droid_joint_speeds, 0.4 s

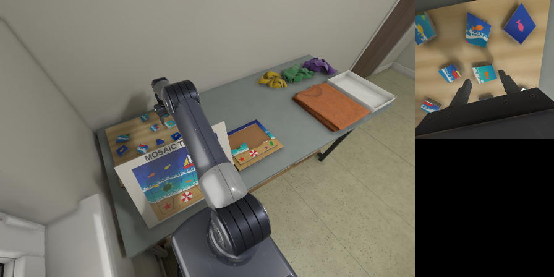R joints 3 78 34 0 68 -11, 712 -29 853, 0 0 -100, 14 -99 0, 64. Torso joints 572. Base. Head -29 53. Camera 7 118 1590, 53 -29 -80, -48 -88 0

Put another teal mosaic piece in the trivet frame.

[0.00, 0.01, -0.02, 0.00, 0.01, 0.00, 0.41, 0.000, 0.000, 0.000, 0.000, 0.00, 0.00]
